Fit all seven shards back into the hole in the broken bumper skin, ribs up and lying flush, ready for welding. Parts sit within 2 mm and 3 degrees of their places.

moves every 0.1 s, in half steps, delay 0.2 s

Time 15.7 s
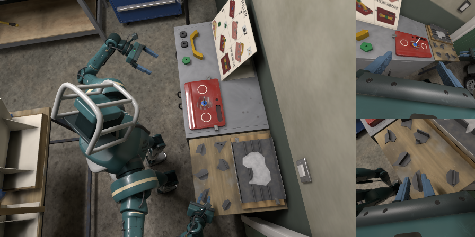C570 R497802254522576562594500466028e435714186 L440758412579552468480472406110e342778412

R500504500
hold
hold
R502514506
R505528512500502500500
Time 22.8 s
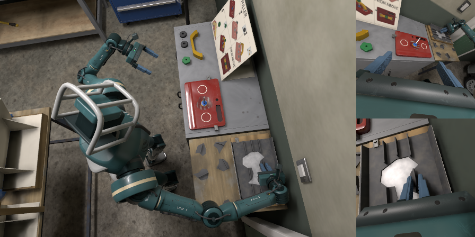C570 R571810292495575565600500508018e501760238 L440758412579552468480472406110e342778412

hold
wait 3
R500498500
R500494500
R500480500
R498466500500504500500
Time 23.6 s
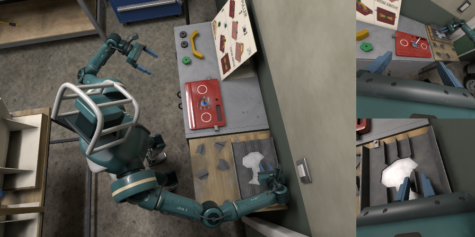C570 R571809292495575566600500508028e501760238 L440758412579552468480472406110e342778412

R492454502500518500500
R484448505500534500500
R476458507500550500500
R470478510500562500500
R466492510500566500500
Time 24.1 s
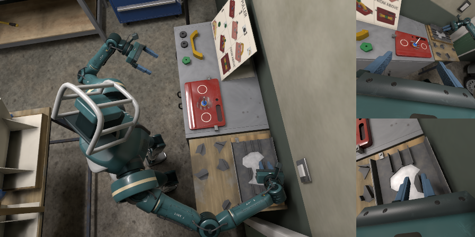C570 R569799293507576565599500490028e497758227 L440758412579552468480472406110e342778412

R466496510502564502500
R466498510504560502500
R468500508502560500500
R468500504500562500500
R468502502500564500500
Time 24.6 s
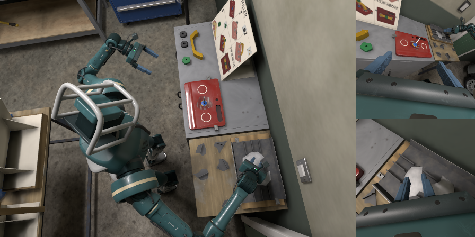C570 R560797295543575550577500436028e488754211 L440758412579552468480472406110e342778412

R464502502502570500500
R462500502502578500500
R458498500500582498500
R454500499500584498500
R452504497500584500500e539526588
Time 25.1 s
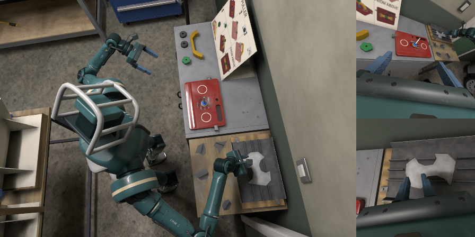C570 R550797296565575514521500402028e489759215 L440758412579552468480472406110e342778412

R450504499500582502500e545498590
R454502501498570500500e542480580
R460502502496558502500e540460568
R462504502498556502500e541426562
R456508500498562502500e540404572
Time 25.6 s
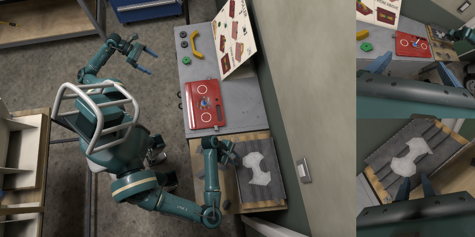C570 R537797296560574469453501412028e499763236 L440758412579552468480472406110e342777412

R450512499498568502500e530410572
R456518500498560502500e516450563
R466526502500546502500e506482544
R478530501500528500500e502498528
R490528503500512500500e501498514
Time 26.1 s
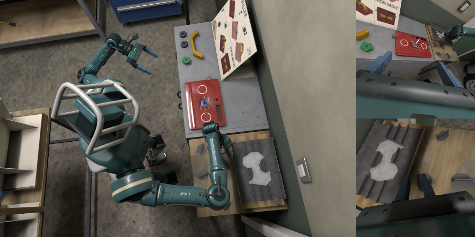C570 R526801296534573441414500449028e508743254 L440758412579552468480472406110e342777412

R496518502
hold
hold
R504512494e500496502
R507524490500502502500e500490502
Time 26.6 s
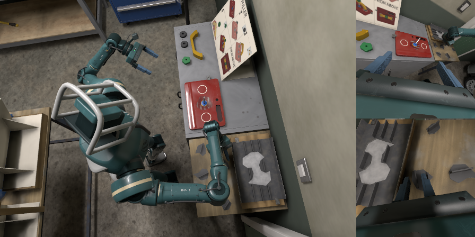C570 R524805297529573439410500457028e508743258 L440758412579552468480472406110e342778412

R507530490e502486506
R506532492e502488508 Le502504504
R504524494e500496504
R502516498
R500512498
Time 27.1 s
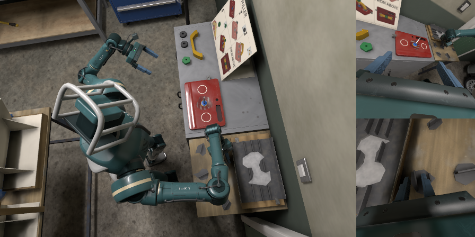C570 R525812294528574438409500458028e508741259 L440758412579552468480472406110e342778412

hold
hold
R500500500500500500472
hold
hold
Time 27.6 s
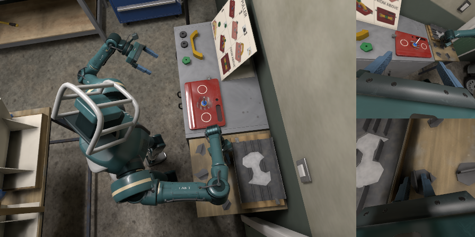C570 R526814294528574439409500458028e508741260 L440758412579552468480472406110e342778412

hold
hold
hold
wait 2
R500478500
R502454500500498500500
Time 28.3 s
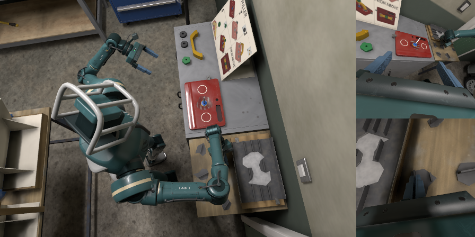C570 R526814294528574438409500458003e508741260 L440758412579552468480472406110e342778412

R510434499500486500500
R520428499500468500500
R534446500502446500500
R544470502502428500500
R548488503500420500500e486464437
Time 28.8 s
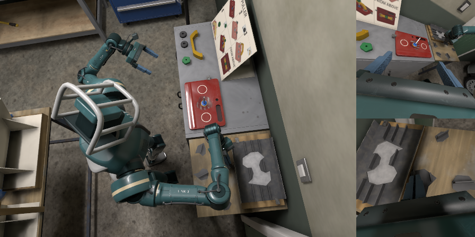C570 R529799294538574445418500443003e508733255 L440758412579552468480472406110e342778412

R546496505502418498500e482472427
R542498506502418500500e475484413
R540500506502418500500e467490408
R538502508502418500500e461498408
R536500508502418500500e455516408
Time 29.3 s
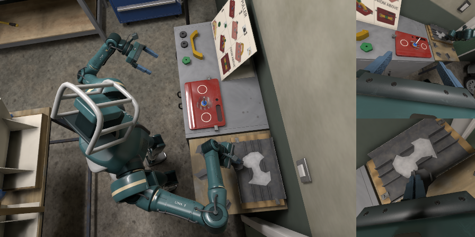C570 R541797295566574486479500402003e504725237 L440758412579552468480472406110e342777412

R534498506502420500500e451524411
R532500504502424500500e458522434
R526500503502436500500
R520500503502448500500
R516502503502454500500
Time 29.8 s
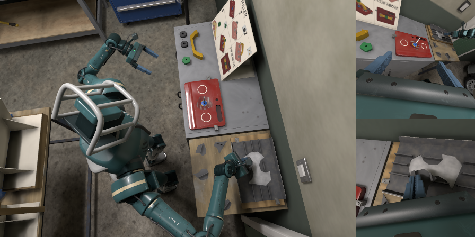C570 R550797296558574534551500414003e493728214 L440758412579552468480472406110e342778412

R516500501502456500500
R516500499500460498500
R516500499500464498500e500518496
R512502499500464500500e500542492
R512500497500464500500e502548496
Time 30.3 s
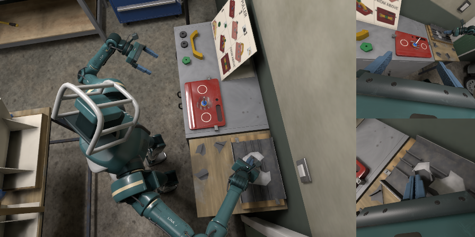C570 R555797297540574554581500441003e491725212 L440758412579552468480472406110e342778412

R514502497500458498500e506550506 Le500502500
R518504497500446498500e517554523
R518506497502440498500e530546540
R516512497502444500500e531534550
R512514497500456498500
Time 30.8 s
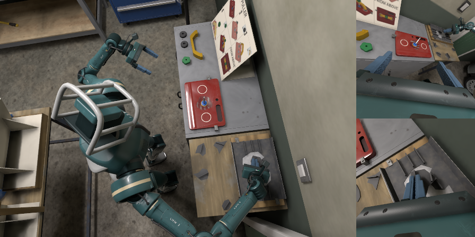C570 R559798296514574566598500479003e493738214 L440758412579552468480472406110e342778412

R506516498500474498500
R504516500500488500500
R502510500500494500500
hold
R500502498
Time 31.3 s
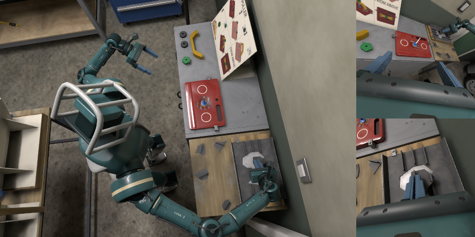C570 R561802296495573568600500508003e499744224 L440758412579552468480472406110e342777412

hold
hold
R499502516
R498502532498498498500
R498502536
R498504528
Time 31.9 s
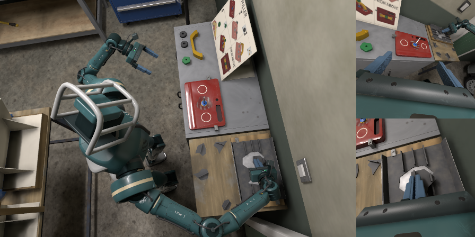C570 R561802298494574567600500508003e499745225 L440758412579552468480472406110e342777412

R499510514
R500516504
R500520500
R500520500
R500518500
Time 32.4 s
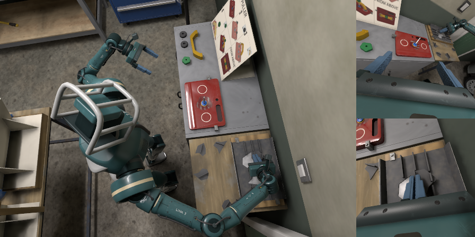C570 R561805303495574567600499509003e501746228 L440758412579552468480472406110e342777412

R500516500
R502512500
R502506502
R502504502
R502502502
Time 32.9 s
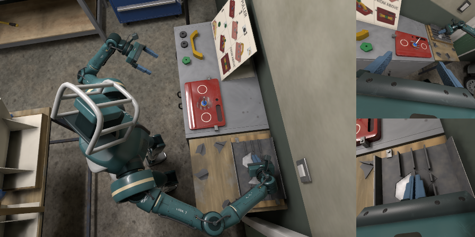C570 R561809303495574567600499509003e501748230 L440758412579552468480472406110e342777412

R502504502500502500500
R502506502
hold
hold
R502504502
R502502502500500500525
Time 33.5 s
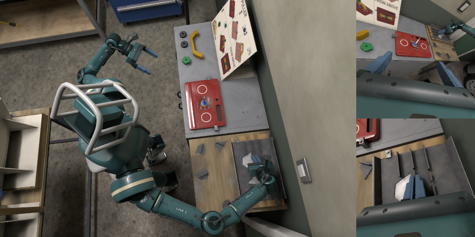C570 R561809303495574567600499508003e501748230 L440758412579552468480472406110e342777412

R502500502
hold
hold
hold
hold
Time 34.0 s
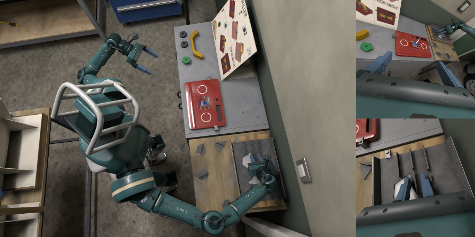C570 R561809303495574567600499508028e501748230 L440758412579552468480472406110e342777412

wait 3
R500498500
R500494500
R500482500
R498468496
R487448485500506500500
R472438467500516500500
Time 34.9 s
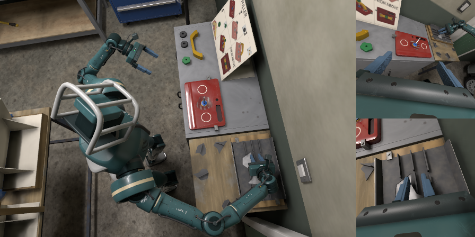C570 R561806303495574567600499508028e501748230 L440758412579552468480472406110e342777412

R451456445500528500500
R434484428500536502500
R427498420500540502500
R425498420500540500500
R425498420500540502500
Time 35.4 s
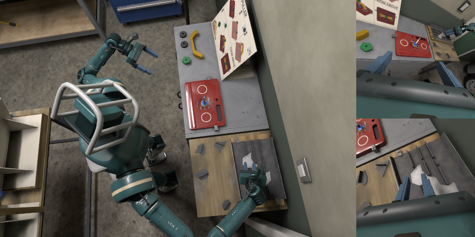C570 R550797289511574566599499485028e489740209 L440758412579552468480472406110e342777412

R425500420500542502500
R425502418500542502500e381494442
R425502416500540502500e373500453 Le500502502
R425502416498540502500e370500465
R427500418498542502500
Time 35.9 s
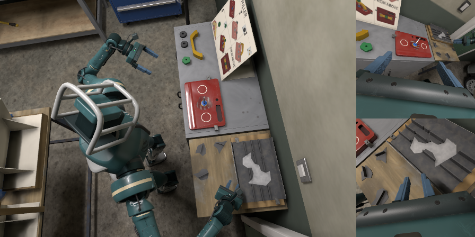C570 R530797266535574557585500448028e459736188 L440758412579552468480472406110e342778412

R425502416500542502500
R427500416500540502500
R431502420498538502500e371488515
R438502427498534500500e383494526
R451504439500528500500
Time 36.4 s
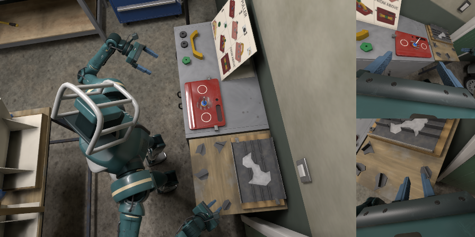C570 R509797243554575539559500419028e422734183 L440758412579552468480472406110e342778412

R461508452500522502500
R474512469500516502500
R485512485
R494508494500502500500
hold
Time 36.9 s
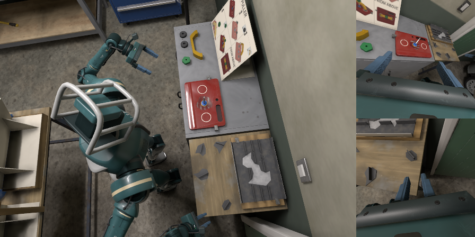C570 R498799230561575527540500408028e399732189 L440758412579552468480472406110e342777412

hold
hold
B500502500
B501507501
R500500500 B503515502
B505523502
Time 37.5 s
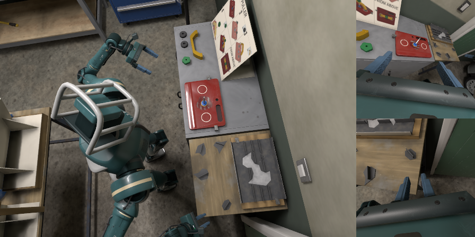C570 R497800230560575526540500408028e398732190 L440758413579552468480472406110e342777412

B505528502
B505531503
B506531503
B506528503
B504523502
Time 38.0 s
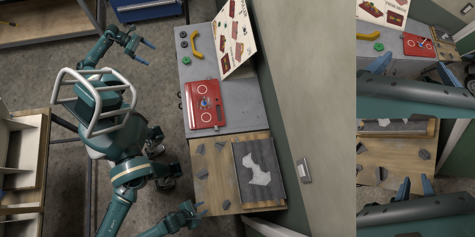C570 R495800245560575527541500409028e397732202 L436758427579552469481472406110e339777424

B503517502
B502509501
B501504500
B502507501
B504515502
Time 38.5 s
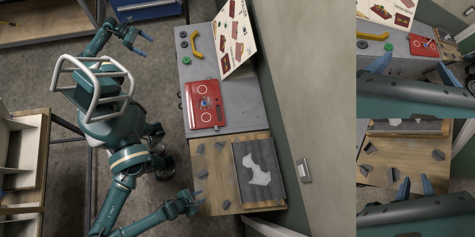C570 R494800255560575527541500409028e396732214 L434758437580552469481472406110e336777435

B507523502
B509528502
B510531503
B509531503
B508528503
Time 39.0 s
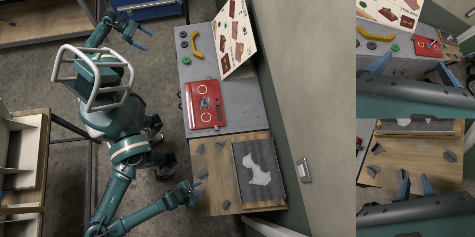C570 R494800267560575528542500409028e395732223 L432758448580552470482472406110e335777444

B507522502
B505514502
B502506501
hold
hold
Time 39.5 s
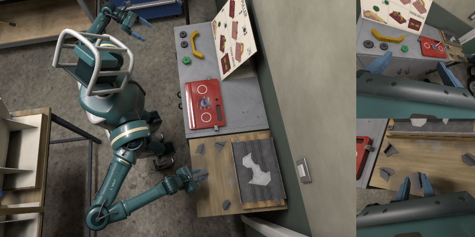C570 R493800281560575528543500410028e395732237 L430758462580552470483472405110e332777457

hold
hold
hold
hold
R504514500
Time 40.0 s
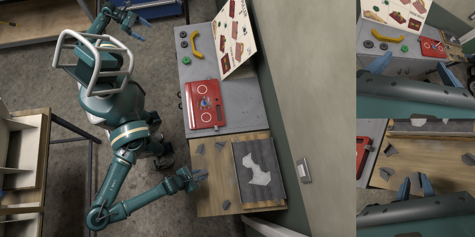C570 R493800280560575528543500410028e395732237 L430758461580552470483472405110e332777457

R508530502
R510542501500502500500
R510546501
R510542501
R508536502
R504528502
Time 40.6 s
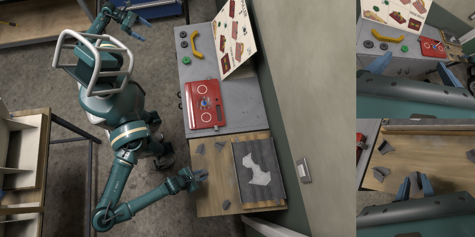C570 R495808281560575528542500409028e399738236 L430758461580552470483472405110e332777457

R502520502
hold
R500502500
hold
R500500498500500500472
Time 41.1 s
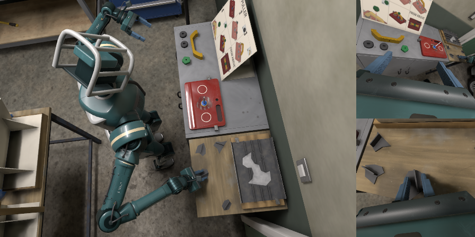C570 R497815281560575528542500409028e402743235 L430758461580552470483472405110e332777457

hold
R500500500
hold
hold
hold
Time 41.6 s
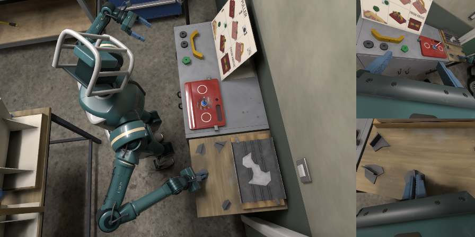C570 R497815281560575528542500409004e402743235 L430758461580552470483472405110e332777457

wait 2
R500482500
R500460500
R506438496500502500500
R518426493500506500500
R544436494500520502500
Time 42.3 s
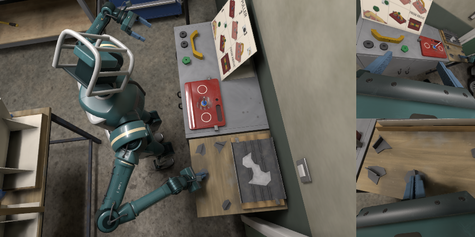C570 R497811281560575528542500409003e401740235 L430758461580552470483472405110e332777457

R572454494500538502500
R583476507500552500500
R577492524498560500500
R560498537498564500500e658524495
R540500542500566500500e673488512
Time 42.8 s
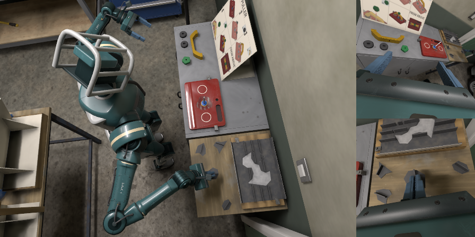C570 R510797280564576512517501401003e412744233 L430758461580552470483472405110e332777457

R534500536500568500500e686446534
R543502526498568500500e683424558
R557502523498566500500e667436581 Le500500500
R566502526500570500500e646456598
R568506532500572502500e628472613
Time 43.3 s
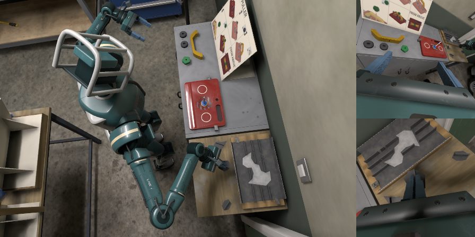C570 R524796290559575472457500410003e459737239 L430758461580552470483472405110e332778457

R570500534498572500500
R566500532500570500500e582488612
R558504529500562500500e562498601
R549506525500552498500e547506592
R539512520500542498500
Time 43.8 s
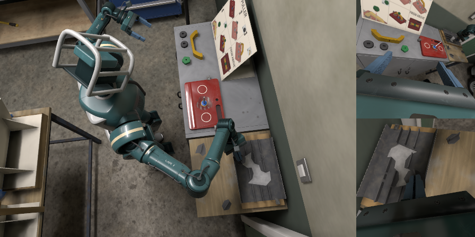C570 R542796298528575441410499456003e492729269 L430758461580552470483472405110e332777457

R529516514500532500500
R517518509500518500500
R506514504
R502508500
R502506500500500500500
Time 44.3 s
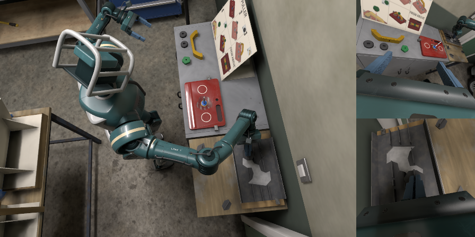C570 R551799303505575434400499491003e500733287 L430758461580552470483472405110e332778458

hold
hold
hold
R501500482502500494500
R504502466501502490500
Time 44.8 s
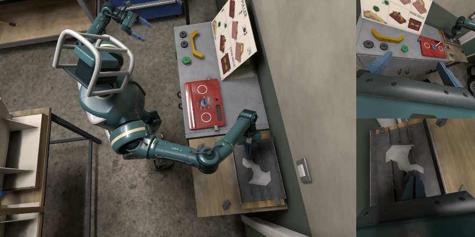C570 R552801303505575434400500492003e500734288 L430758461580552470483472405110e332778458

R504504462503502490500
R502506472504500492500
R501510484504500494500
R500514496502500496500
R500518500
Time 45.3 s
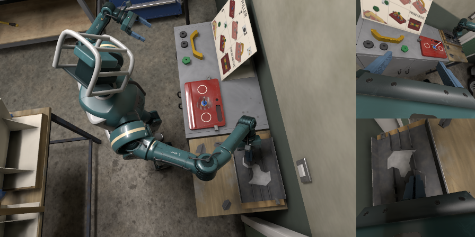C570 R552802296510576436401507492003e498733281 L430758461580552470483472405110e332778458

R500520500500500498500
R500520500
R500516500
R498510500
R498506500
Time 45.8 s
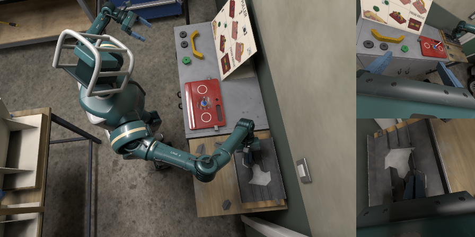C570 R553806296512576437401509492003e498735280 L430758461580552470483472405110e332778458

R496504498
R496502498
R496502500498500504500
R498502502496500508500
R500502502497500510500
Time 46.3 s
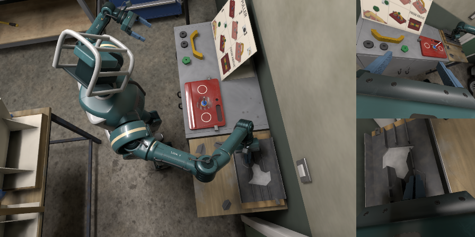C570 R552808295512576437401510492003e498736280 L430758461580552470483472405110e332778458

R500502502497500510500
R500502502498500506500
R498502502
R498504502
hold
